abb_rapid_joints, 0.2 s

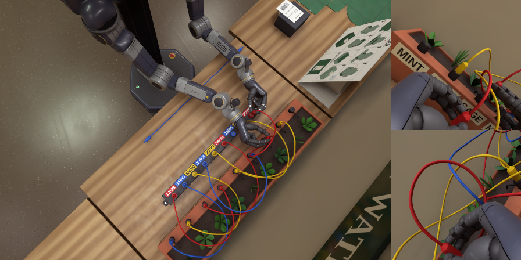R joints -16 46 -2 55 -52 -27 140, 792 -53 999, 84 54 -11, 54 -84 -2, 9, tips 15 34 124, 23 57 126, 6 58 125, -10 43 56, -22 42 51. L joints -13 26 5 75 46 -22 38, 682 22 943, 49 -87 -11, -87 -49 -2, 9, tips 15 -35 124, 23 -59 125, 6 -58 125, -10 -42 56, -22 -42 51. Torso joints 533. Base. Camera 691 -379 1932, -13 16 -98, 71 70 2
T_ROB_R: MoveAbsJ [-15.5,46.4,-2.1,54.8,-52.0,-27.2,139.6], vmax, fine, tool0;
T_ROB_R: g_MoveTo 9.0;
T_ROB_R: Set_thumb [14.8,33.6,124.3];
T_ROB_R: Set_index [23.2,57.4,125.5];
T_ROB_R: Set_middle [6.4,57.7,125.4];
T_ROB_R: Set_ring [-10.4,42.8,55.8];
T_ROB_R: Set_little [-22.1,42.4,50.8];
T_ROB_L: MoveAbsJ [-12.6,25.9,5.3,74.9,45.7,-21.8,37.9], vmax, fine, tool0;
T_ROB_L: g_MoveTo 9.1;
T_ROB_L: Set_thumb [14.7,-34.5,124.0];
T_ROB_L: Set_index [23.1,-59.0,125.2];
T_ROB_L: Set_middle [6.2,-58.3,125.0];
T_ROB_L: Set_ring [-10.4,-42.3,56.0];
T_ROB_L: Set_little [-22.1,-42.1,50.9];
Set_torso [533.2];
Set_base [0.0,0.0,0.0];

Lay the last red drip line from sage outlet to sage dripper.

T_ROB_R: g_MoveTo 0.0;
T_ROB_R: Set_thumb [17.8,52.7,117.9];
T_ROB_R: Set_index [21.2,45.4,120.6];
T_ROB_R: Set_middle [5.8,49.4,121.9];
T_ROB_R: Set_ring [-10.6,43.1,55.7];
T_ROB_R: Set_little [-21.7,42.3,50.7];
T_ROB_L: g_MoveTo 0.0;
T_ROB_L: Set_thumb [15.7,-53.6,117.0];
T_ROB_L: Set_index [21.7,-49.6,121.8];
T_ROB_L: Set_middle [5.7,-49.9,121.3];
T_ROB_L: Set_ring [-10.6,-42.4,55.8];
T_ROB_L: Set_little [-21.5,-41.7,51.2];
Set_base [0.0,-0.1,0.0];
